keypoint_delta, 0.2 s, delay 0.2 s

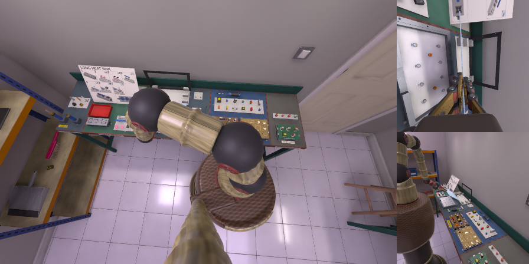R -249 884 481, 6 60 80, 5 -80 60, 1. Base. Camera 1049, 0 93 36, 100 0 0

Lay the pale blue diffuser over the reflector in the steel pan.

R494606426503424544502427529
